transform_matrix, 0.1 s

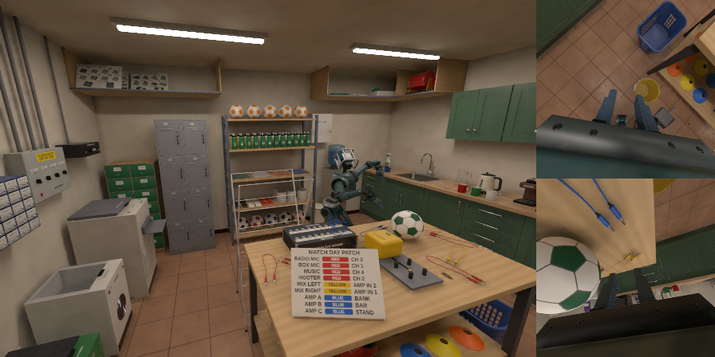R 502 -553 185, 51 47 -72, -68 73 0, 30. L 407 203 239, 43 -4 -90, -9 -100 0, 32. Base. Camera 751 -2512 862, -56 79 -23, 82 58 -1
right matrix: -0.526 -0.682 0.508 0.502 -0.491 0.731 0.473 -0.553 -0.694 -0.001 -0.720 0.185; gripper: 0.030
left matrix: 0.898 -0.093 0.429 0.407 -0.082 -0.996 -0.043 0.203 0.431 0.003 -0.902 0.239; gripper: 0.032
base: 0.000 0.000 0.000

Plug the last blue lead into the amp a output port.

right matrix: -0.467 -0.761 0.451 0.490 -0.548 0.649 0.528 -0.573 -0.694 -0.001 -0.720 0.156
